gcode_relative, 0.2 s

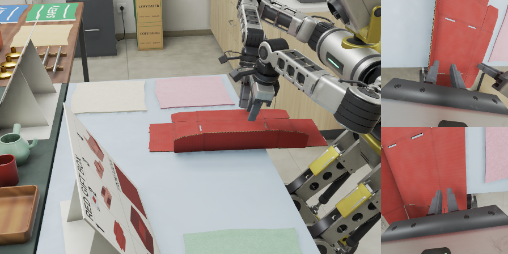R 359 -88 46, 19 27 -94, 0 -96 -28, 13. L 388 105 115, 15 -28 -95, -14 -95 26, 28. Base. Camera 753 1302 739, -14 -87 -48, -99 16 -1

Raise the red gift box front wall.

T1 G91 G1 X-13.7 Y-20.7 Z-0.8 A4.3 B3.1 C0.8 S9.0
T2 G91 G1 X10.7 Y-14.8 Z0.1 A3.8 B-3.6 C1.0 S34.7
